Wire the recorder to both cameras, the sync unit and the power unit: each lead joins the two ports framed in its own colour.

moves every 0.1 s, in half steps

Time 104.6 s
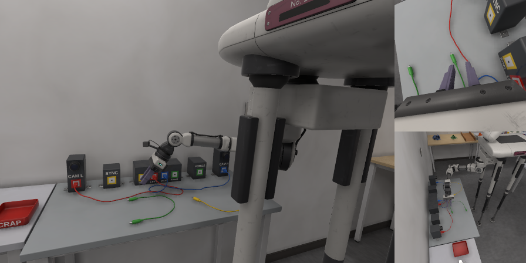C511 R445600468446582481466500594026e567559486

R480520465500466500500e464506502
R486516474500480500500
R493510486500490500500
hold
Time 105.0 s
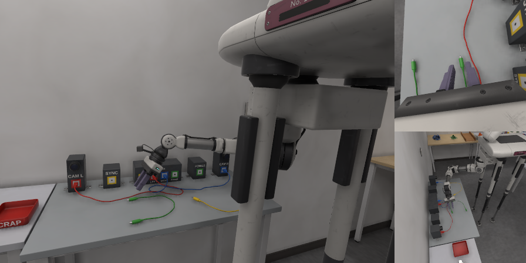C511 R441603462450582471450500587026e561560486

hold
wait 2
R496510499
R489524498
R483542493
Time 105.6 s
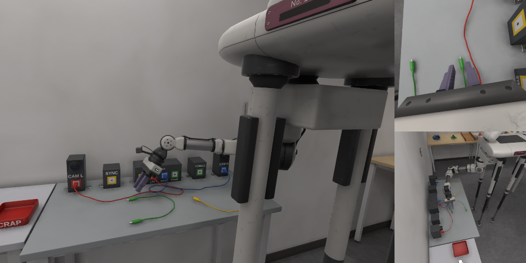C511 R440605462450582471450500587026e560561486

R481550492
R486544493
R491532496
hold
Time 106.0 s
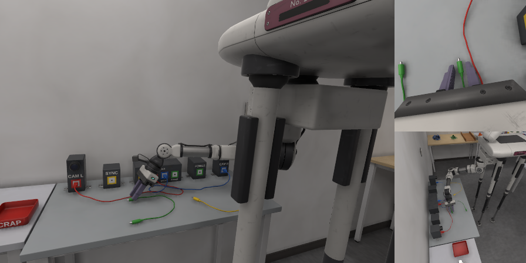C511 R437614460450582471450500587026e557566484

R500506500
hold
R501500498500500500474
hold
R500500500
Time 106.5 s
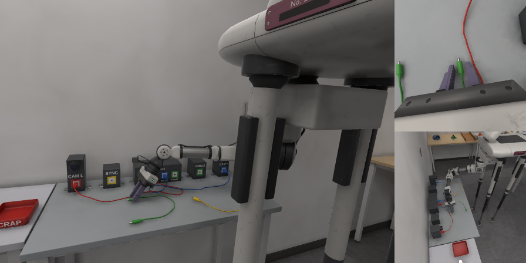C511 R437615460450582471450500587026e557566484

hold
hold
hold
hold
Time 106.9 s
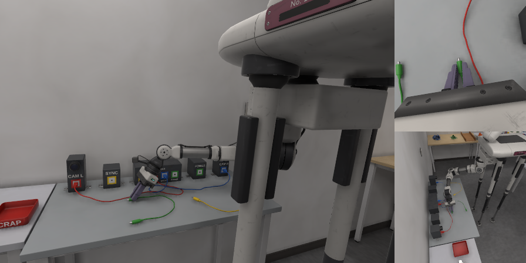C511 R437615460450582471450500587011e557566484

hold
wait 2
R500484500500502500500e501484506
R502466501500506500500
R510442507500514500500
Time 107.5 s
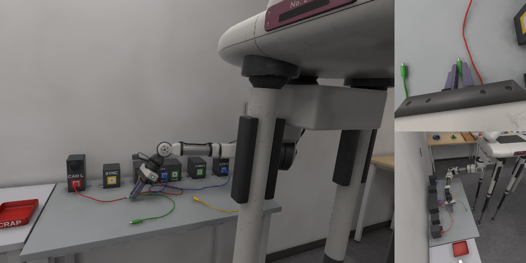C511 R438610460449582473453500588011e558564485

R523432516500522500500
R550440536500534500500e564468502
R573460552500544500500e591474494
R590480563500554500500e608486484
